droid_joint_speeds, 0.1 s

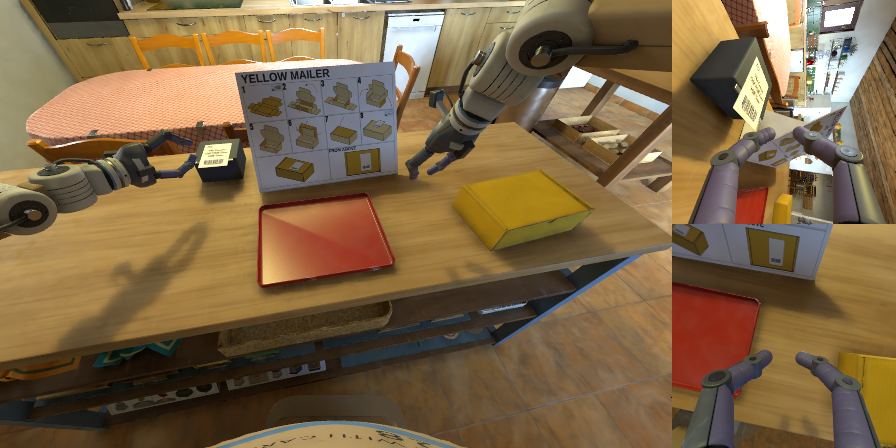R joints 123 20 -121 83 -57 16 -133, 544 -185 154, 35 13 -93, 35 -94 0, 26, tips 0 -22 146, 0 21 147. L joints 80 61 -101 78 9 12 -94, 640 357 145, 85 -49 -21, 18 -10 98, 19, tips 0 18 146, 0 -18 147. Torso joints 464. Base. Head 0 48. Camera 104 2 481, 67 0 -75, 0 -100 0

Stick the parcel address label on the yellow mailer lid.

[0.00, 0.00, 0.00, 0.00, 0.00, 0.00, 0.00, 0.79, 0.000, 0.000, 0.000, 0.000, 0.000, 0.000, -0.15, -0.08, 0.00, -0.17, 0.14, 0.08, -0.02, 0.85, 0.000, 0.000, 0.000, 0.000, 0.000, 0.000, 0.000, 0.000, 0.000, 0.00, 0.00, 0.00]
